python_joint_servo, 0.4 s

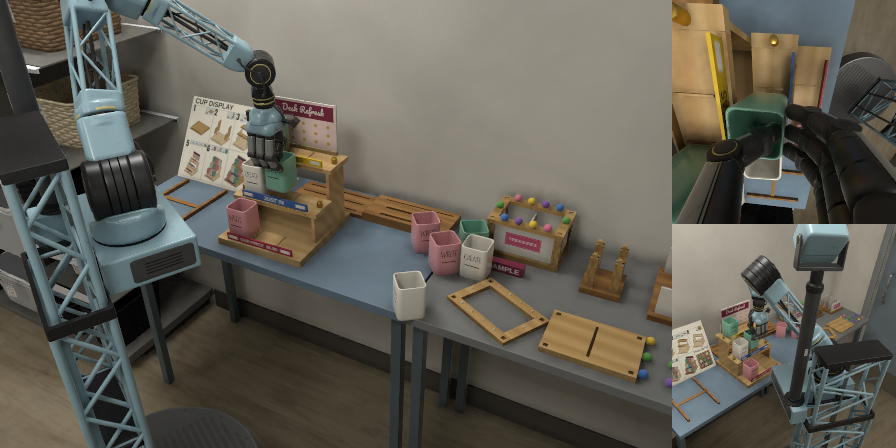R joints -83 41 -73 126 54 51 127, 523 221 259, 5 2 -100, -87 -49 -5, 0, tips 0 -13 175, 30 9 177, 0 9 178, -30 7 178. Torso joints 599. Base. Camera -137 -1249 1020, 43 74 -52, 85 -52 -3
arm.servo_j([-1.455, 0.710, -1.282, 2.203, 0.936, 0.894, 2.217])
arm.gripper.move(0.000)
arm.move_thumb(0.000, -0.013, 0.175)
arm.move_index(0.030, 0.009, 0.177)
arm.move_middle(0.000, 0.009, 0.178)
arm.move_ring(-0.030, 0.007, 0.178)
torso.move(0.599)
base.move(0.000, 0.000, 0.000)

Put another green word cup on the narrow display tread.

arm.servo_j([-1.448, 0.710, -1.271, 2.210, 0.949, 0.880, 2.205])
arm.move_thumb(0.000, 0.010, 0.163)
arm.move_index(0.030, -0.003, 0.172)
arm.move_middle(0.000, -0.004, 0.172)
arm.move_ring(-0.030, -0.007, 0.171)
